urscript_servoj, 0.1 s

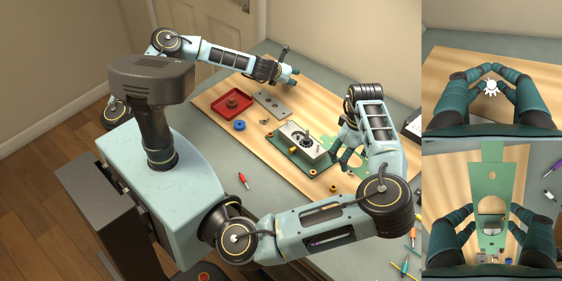R joints 115 39 -110 91 -71 86 53, 510 -177 141, 0 0 -100, -100 9 0, 54, tips 19 -34 131, 19 36 131, -19 35 131, -19 -35 131. L joints 104 34 -121 84 -131 49 -5, 704 221 87, 76 14 -64, 17 -98 0, 0, tips 19 6 131, 19 -7 130, -19 -16 131, -19 16 131. Torso joints 660. Base. Camera -168 -531 1033, 37 56 -75, 77 -63 -9
servoj([2.0025, 0.6752, -1.9211, 1.5902, -1.2407, 1.4964, 0.9296]) # right
rq_move(133) # right
set_thumb([0.019, -0.034, 0.131]) # right
set_index([0.019, 0.036, 0.131]) # right
set_middle([-0.019, 0.035, 0.131]) # right
set_ring([-0.019, -0.035, 0.131]) # right
servoj([1.8100, 0.5946, -2.1085, 1.4621, -2.2880, 0.8588, -0.0912]) # left
rq_move(255) # left
set_thumb([0.019, 0.006, 0.131]) # left
set_index([0.019, -0.007, 0.130]) # left
set_middle([-0.019, -0.016, 0.131]) # left
set_ring([-0.019, 0.016, 0.131]) # left
set_torso([0.660])
set_base([0.000, 0.000, 0.0000])

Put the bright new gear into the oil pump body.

servoj([2.0027, 0.6753, -1.9214, 1.5909, -1.2415, 1.4959, 0.9301]) # right
rq_move(139) # right
set_thumb([0.019, -0.033, 0.131]) # right
set_index([0.019, 0.034, 0.131]) # right
set_middle([-0.019, 0.034, 0.131]) # right
set_ring([-0.019, -0.033, 0.131]) # right
servoj([1.8577, 0.6549, -2.1026, 1.7426, -2.3720, 1.0292, 0.0646]) # left
set_thumb([0.019, 0.005, 0.130]) # left
set_index([0.019, -0.004, 0.129]) # left
set_middle([-0.019, -0.011, 0.130]) # left
set_ring([-0.019, 0.011, 0.130]) # left
set_base([0.000, 0.000, -0.0005])
